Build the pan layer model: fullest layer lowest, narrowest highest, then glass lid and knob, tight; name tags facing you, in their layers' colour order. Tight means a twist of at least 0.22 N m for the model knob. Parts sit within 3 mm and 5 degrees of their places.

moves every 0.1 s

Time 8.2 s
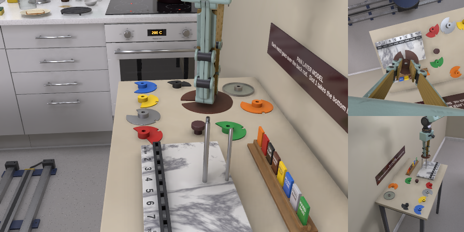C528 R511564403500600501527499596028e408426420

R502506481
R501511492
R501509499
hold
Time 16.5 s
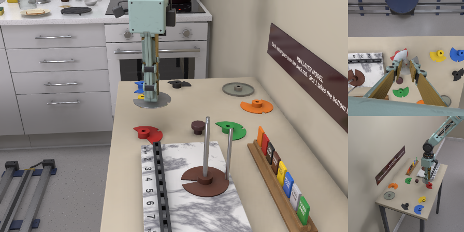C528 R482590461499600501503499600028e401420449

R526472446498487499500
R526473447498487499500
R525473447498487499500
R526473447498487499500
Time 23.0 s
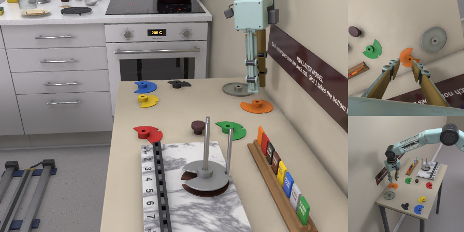C528 R557600497511599491551502586046e440472474

R508522514501504497500
R503520505
R501512499
hold
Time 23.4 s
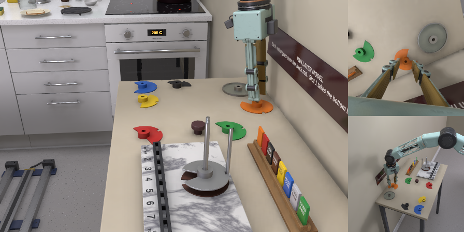C528 R558607499513599491552501585046e442478477

hold
hold
hold
R500501499
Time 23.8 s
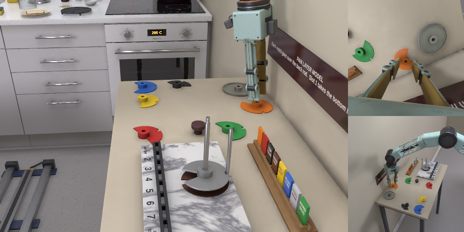C528 R558607499513599492552500585046e442477477

hold
hold
hold
R500506499
R500512499
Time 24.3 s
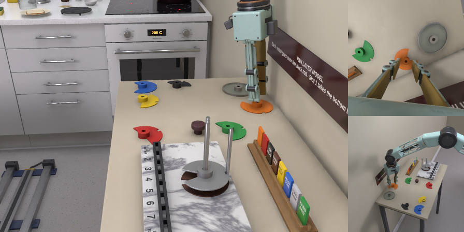C528 R558608499513599492552500585046e442477476

R501515499
R501512500
R500506500
hold
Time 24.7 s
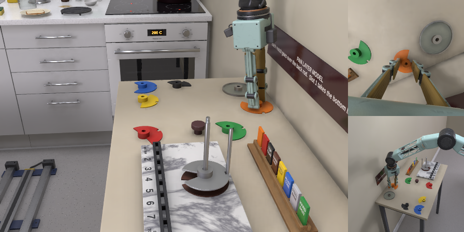C528 R558613499513599492552500585046e444480477

hold
R500500500500500500474
hold
hold
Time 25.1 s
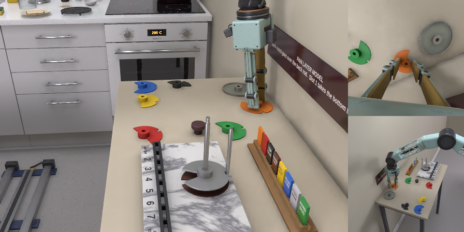C528 R558613499513599492552500585041e444480477

hold
hold
hold
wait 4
R500499501
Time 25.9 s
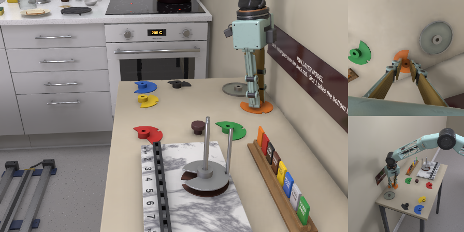C528 R558613499513599492552500585031e444480477

hold
hold
hold
R500489499
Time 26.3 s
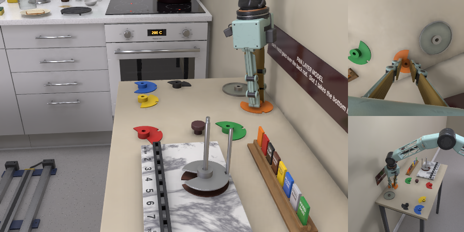C528 R558613499513599492552500585031e444480477

R500477498500499500500
R496466492500496500500
R492465483500493500500
R485469469500488501500
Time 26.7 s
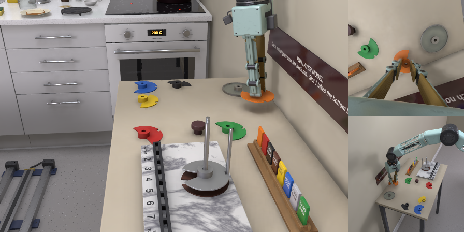C528 R556601495515599492547500588031e439470474

R480474458500483501500
R477479451500480502500
R475478449500479502500
R476478447500479502500
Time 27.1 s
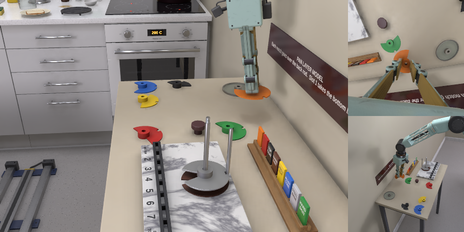C528 R547591475517599497520500598031e430452460

R476478447500479502500
R475478447499479502500
R475478448499479502500
R475478448499478502500
